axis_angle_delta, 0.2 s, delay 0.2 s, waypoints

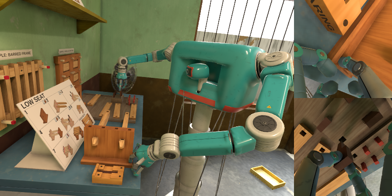R 128 -680 140, 0 0 -100, -79 62 0, 6, tips 0 -10 122, 86 0 117, 0 9 122, -87 0 116. L 492 -8 30, 21 -71 -68, 81 -26 52, 6, tips 0 0 123, 19 0 91, 0 -19 91, -19 0 91. Base. Camera 866 456 505, -64 -70 -31, -76 65 10

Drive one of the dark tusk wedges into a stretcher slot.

right position: 1.4 1.8 4.0; rotation: -0.09 0.00 1.00 31.5; gripper: 0.0; thumb: 0.0 1.4 -0.8; index: -0.1 0.0 0.1; middle: 0.0 -1.9 -1.2; ring: 0.7 0.0 0.4
left position: 0.0 0.1 -0.3; rotation: 0.56 0.83 0.07 0.7; gripper: 0.3; thumb: 0.0 -0.2 0.0; index: -0.1 0.0 0.1; middle: 0.0 -0.1 0.0; ring: 0.1 0.0 0.1
base: 0.0 0.0 0.0
